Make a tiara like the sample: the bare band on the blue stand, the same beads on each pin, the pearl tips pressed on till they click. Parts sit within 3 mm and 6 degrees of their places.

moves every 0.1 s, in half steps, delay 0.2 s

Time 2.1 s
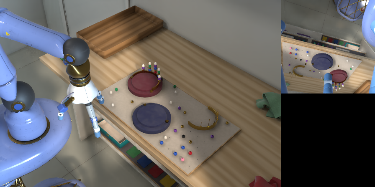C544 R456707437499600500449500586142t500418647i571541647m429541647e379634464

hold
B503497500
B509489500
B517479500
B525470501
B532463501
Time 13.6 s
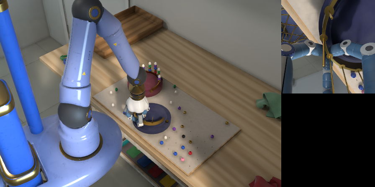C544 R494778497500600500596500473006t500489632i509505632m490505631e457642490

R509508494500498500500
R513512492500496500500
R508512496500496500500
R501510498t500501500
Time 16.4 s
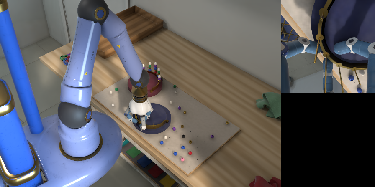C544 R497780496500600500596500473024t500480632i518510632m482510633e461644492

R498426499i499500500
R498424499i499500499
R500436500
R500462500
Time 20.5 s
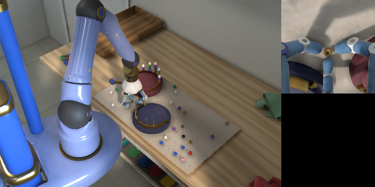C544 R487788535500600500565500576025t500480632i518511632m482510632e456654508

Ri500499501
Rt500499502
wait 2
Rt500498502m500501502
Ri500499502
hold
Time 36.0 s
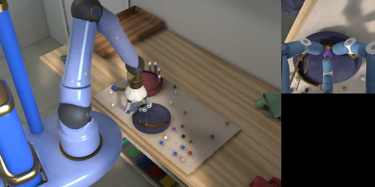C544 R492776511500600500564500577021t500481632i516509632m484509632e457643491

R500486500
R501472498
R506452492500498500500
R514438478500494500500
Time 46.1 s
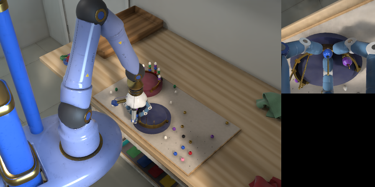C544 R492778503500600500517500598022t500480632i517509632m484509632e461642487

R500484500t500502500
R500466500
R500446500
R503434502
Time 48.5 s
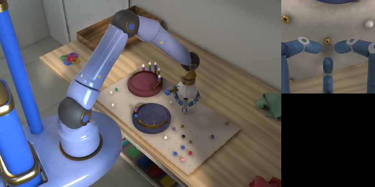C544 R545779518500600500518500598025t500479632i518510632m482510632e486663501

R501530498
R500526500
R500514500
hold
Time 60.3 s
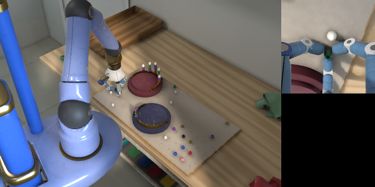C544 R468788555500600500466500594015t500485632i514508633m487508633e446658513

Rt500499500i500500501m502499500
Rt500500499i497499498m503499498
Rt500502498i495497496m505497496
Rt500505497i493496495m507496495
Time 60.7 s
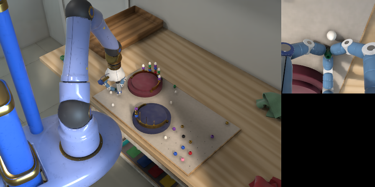C544 R468788555500600500466500594010t500487633i511506633m489506633e446658513

R501502498m506497496
R500494500i494497496
R502484497
R511468476500508500500
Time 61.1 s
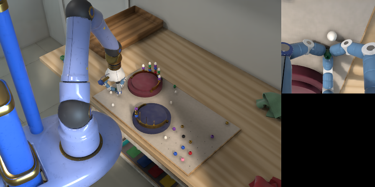C544 R468788555500600500466500594008t500487631i510506631m490505632e446658513

R523456451500516500500
R533456428500522500500
R539462416499526502500
R543466411499528502500
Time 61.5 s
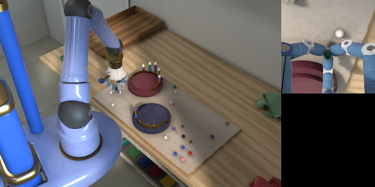C544 R471782549500600501472500596008t500487632i510506631m490506632e447652507

R544466409497528501500e506466444
R542466408497530501500e502470443
R541466410498530499500
R544468409498528499500
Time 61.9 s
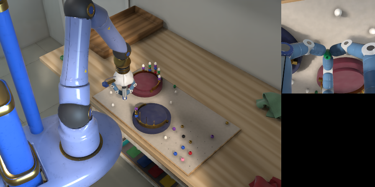C544 R480774530500600501492499600008t500487632i510506631m490506632e450644494

R541468412497528501500
R533474428497524501500
R524482449497516501500
R513490473497508501500
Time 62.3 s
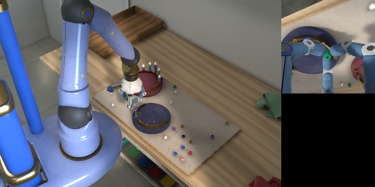C544 R489766510500600501514499599008t500487632i510506631m490506632e452637479

hold
hold
R500500500498500499500
R500500500
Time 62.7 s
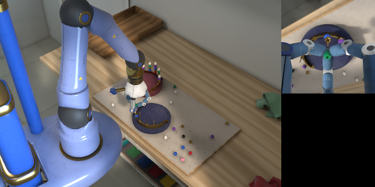C544 R492763503499600501522499598008t500487632i510506631m490506632e452636474

hold
hold
R502508501
R503518502
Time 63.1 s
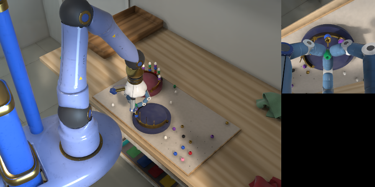C544 R492763503500600500522500598008t500487632i510506631m490506632e452636474

R503520502
R500520500
R498526499i495496497
R501532498
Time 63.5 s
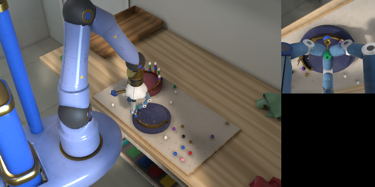C544 R493767504500600500522500598008t500487632i510506631m490506632e453637478

R501522498
hold
hold
hold
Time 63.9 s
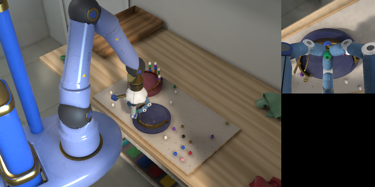C544 R493772503500600500522500598008t500487632i510506632m490506632e456640483

hold
R500500500
hold
hold
hold
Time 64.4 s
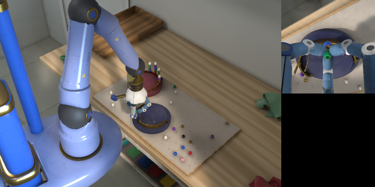C544 R493772503500600500522500598008t500487632i510506632m490506632e456639483

hold
hold
hold
hold
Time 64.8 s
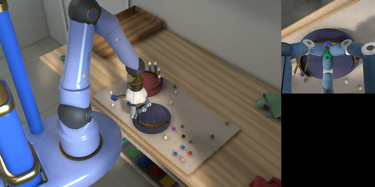C544 R493772503500600500522500598008t500487632i510506632m490506632e456639483

Rt500502499i498499499m502499499
Rt500499500i501500500m499500500
Rm499501500
Rt500498500i501501500m499501500
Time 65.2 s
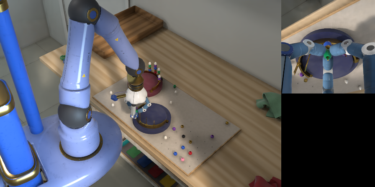C544 R493772503500600500522500598009t500487632i511506632m490506632e456639483

Rt500498500i502501500m498501500
Rt500496500i504502500m497502500
Rt500495500i506503500m495503500
Rm495503500
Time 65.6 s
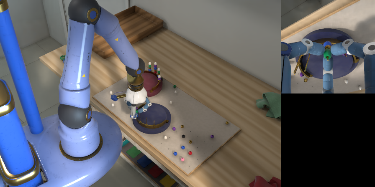C544 R493772503500600500522500598013t500484632i512507632m488507632e456639483

hold
hold
R500488500i500501500
R500474500
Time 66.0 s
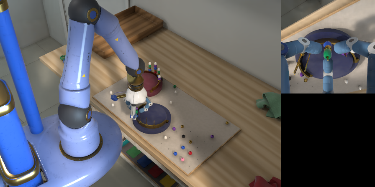C544 R493772503500600500522500598024t500480632i518510632m483510632e456639483

R509456489500504500500
R523444472500510500500
R543458449500518500500
R563484431500526500500
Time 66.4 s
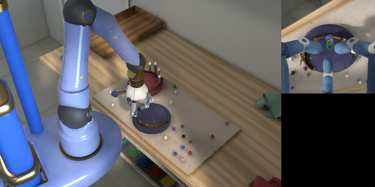C544 R494765502500600500524500597025t500480632i517510632m482510632e454637477

R571512422498530499500e531510523
R571530422498530499500
R570538424498528499500
R569542421498528499500
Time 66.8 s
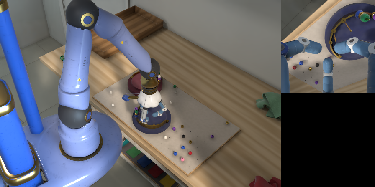C544 R507763487500600501543499590025t500480632i517510632m482510632e456636473

R569542421498528499500
R568542423498528499500
R556536434498524499500
R542526451499518497500
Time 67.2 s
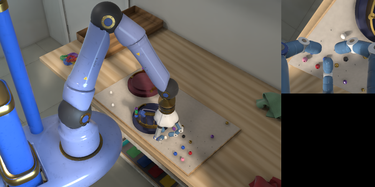C544 R523772470499600500561500579025t500480632i517510632m482510632e473643480

R524514471499512497500
hold
hold
R500516500
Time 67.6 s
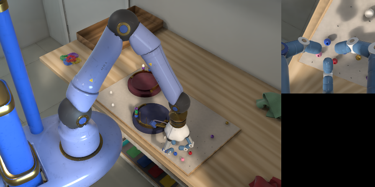C544 R531777461500600500570500571025t500480632i517510632m482510632e485649479

R504532498
R504536498
R501532498
R498528499
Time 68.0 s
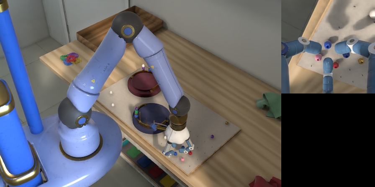C544 R531782461500600500570500571025t500480632i517510632m482510632e488651479

R500524500e518514502
R500514500e511510505
hold
Rt500500501m500500501
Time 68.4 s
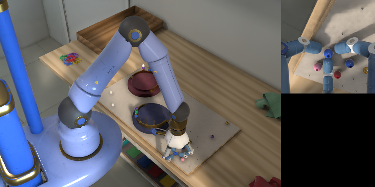C544 R531788460500600500570500571024t500480632i517510632m482510632e493655479

Ri501500501
Rm500501501
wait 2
Rt500499501i501500501
Rt500504501i496498501m504498501
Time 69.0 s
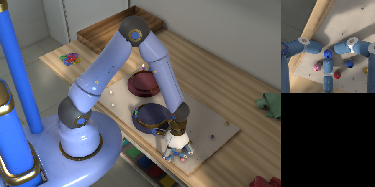C544 R531788460500600500570500571024t500480632i517510632m483510632e494655479

hold
Rm504498500
Rt500504500i495497500m505497500
Rt500504500i495497500m505497500
Rt500504500
Rt500499499i499499499m501500499
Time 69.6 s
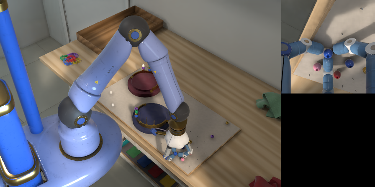C544 R531788460500600500570500571017t500483633i514509633m486508633e493655479

R500504500t500501498i496498497m504498497
Rt500503497i494497495m506497495
R500502500t500505497i493496495m507496495
R500496500
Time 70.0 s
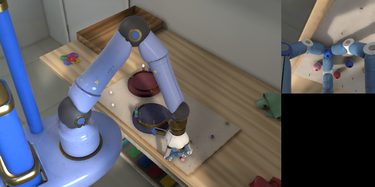C544 R531788461500600500570500571013t500484632i513507632m488507632e493655479

R500484500i494496497m506497497
R494472506500492500500
R486464514500480500500
R480466523500470500500
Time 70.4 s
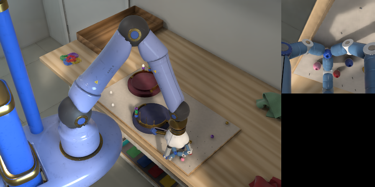C544 R531786461500600500570500571011t500485631i512507631m489506631e492654479

R478476526500464500500
R477482528499464502500
R477484528500462500500
R475484527500462500500
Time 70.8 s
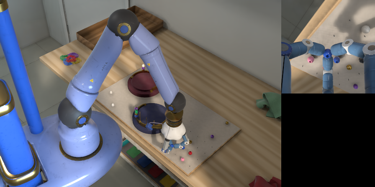C544 R527780465500600500554500584011t500485632i512507632m489506632e485648478

R475484527499462502500
R476484529499462502500
R477484528500464500500
R475484527500464500500
